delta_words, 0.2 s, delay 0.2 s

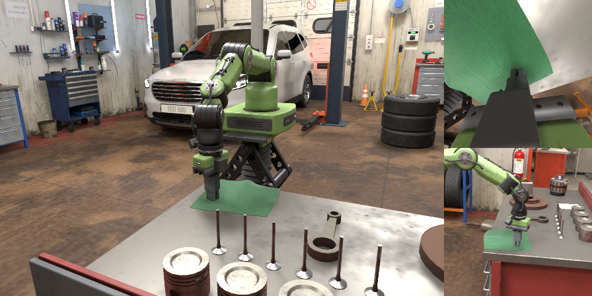R -37 394 868, 0 100 0, -68 0 -73, 4. Camera 410, -1 29 96, 100 3 0

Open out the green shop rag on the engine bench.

R left 14 down 4 away 2 cw 1 open 3
